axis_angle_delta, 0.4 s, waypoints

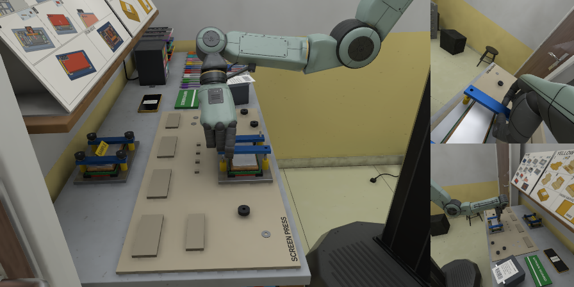R 598 -53 70, -5 4 -100, 33 94 2, 9, tips 23 36 128, 24 74 131, 8 54 76, -14 51 67. Base. Camera 853 602 504, -28 -82 -50, -94 34 -3

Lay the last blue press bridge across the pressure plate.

position: 0.0 0.0 -0.6; rotation: 0.99 0.08 -0.08 0.5; gripper: 0.0; thumb: 0.1 1.2 -0.5; index: 0.2 -1.2 -0.6; middle: 0.0 0.0 0.0; ring: 0.0 0.0 0.0
base: 0.0 0.0 0.0
